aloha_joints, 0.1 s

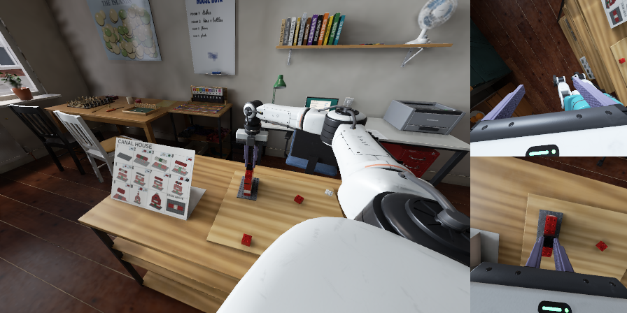R joints 95 72 -99 69 -87 87 58, 464 -568 163, 0 0 -100, -88 -47 0, 25. L joints -14 141 46 94 142 -103 38, 358 257 494, 0 0 -100, 0 -100 0, 128. Torso joints 387. Base. Head -49 33. Camera 128 -68 597, 55 -64 -55, -76 -65 0
[-0.242, 2.459, 0.804, 1.642, 2.482, -1.793, 0.666, 1.00, 1.658, 1.252, -1.729, 1.197, -1.521, 1.510, 1.018, 0.19, 0.387, 0.000, 0.000, 0.000, -0.861, 0.578]

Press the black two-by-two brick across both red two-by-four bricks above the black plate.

[-0.242, 2.459, 0.804, 1.642, 2.482, -1.793, 0.667, 1.00, 1.649, 1.254, -1.730, 1.201, -1.520, 1.500, 1.021, 0.00, 0.387, 0.000, 0.000, 0.000, -0.859, 0.577]
